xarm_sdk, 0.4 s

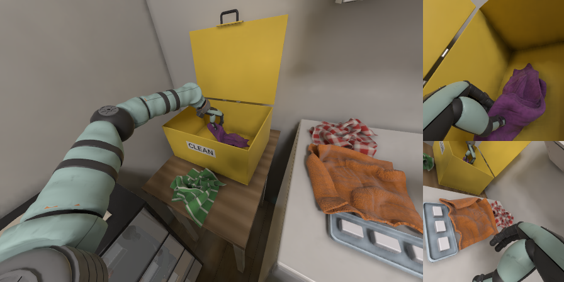R 445 -286 241, 0 0 -100, 87 50 0, 51, tips 12 8 104, 18 71 105, 3 71 105. L 701 340 88, -7 5 -100, -81 57 8, 2, tips 14 -33 104, 17 -49 105, 4 -47 104. Base. Head 30 25. Camera 233 46 472, 62 45 -64, 48 -87 -15
right.set_servo_cartesian([445.1, -285.7, 241.5, -179.9, -0.2, 120.0])
right.set_gripper_position(540)
right.move_thumb(12.2, 7.5, 104.2)
right.move_index(17.8, 71.3, 105.1)
right.move_middle(3.0, 71.3, 105.2)
left.set_servo_cartesian([701.3, 340.2, 88.5, 175.2, -0.1, -125.1])
left.set_gripper_position(19)
left.move_thumb(14.2, -33.5, 103.7)
left.move_index(16.6, -48.9, 105.5)
left.move_middle(3.6, -46.9, 104.3)
base.move(0.0, 0.0, 0.0)
head.move(30.1, 25.0)

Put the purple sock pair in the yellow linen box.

right.set_servo_cartesian([445.1, -286.0, 241.4, -180.0, -0.3, 120.0])
right.set_gripper_position(543)
right.move_thumb(12.3, 7.3, 104.2)
right.move_index(17.7, 71.5, 105.1)
right.move_middle(3.0, 71.5, 105.2)
left.set_servo_cartesian([696.4, 360.1, 73.1, 175.1, 0.0, -125.1])
left.set_gripper_position(0)
left.move_thumb(17.7, -64.1, 86.4)
left.move_index(16.6, -26.8, 94.1)
left.move_middle(4.1, -37.2, 99.2)
base.move(0.0, -0.1, 0.0)
head.move(29.9, 25.0)
